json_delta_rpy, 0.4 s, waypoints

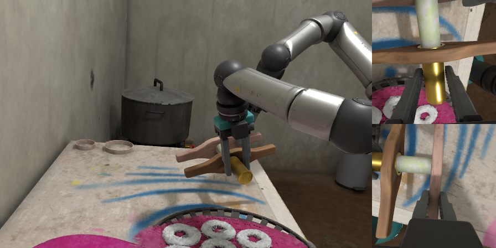R 410 -223 161, 27 -3 -96, 25 -96 10, 17. L 432 -105 127, -22 -15 -96, -94 -23 25, 36. Camera 618 660 455, -7 -96 -29, -99 5 9

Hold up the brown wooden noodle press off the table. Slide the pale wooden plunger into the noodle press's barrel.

{"right": {"position": {"x": -4.7, "y": 17.9, "z": -1.0}, "rotation": {"roll": 0.6, "pitch": -0.3, "yaw": 0.0}, "grip": 0.00}, "left": {"position": {"x": -0.2, "y": -0.1, "z": 0.3}, "rotation": {"roll": -0.1, "pitch": 0.0, "yaw": 0.0}, "grip": 0.00}}
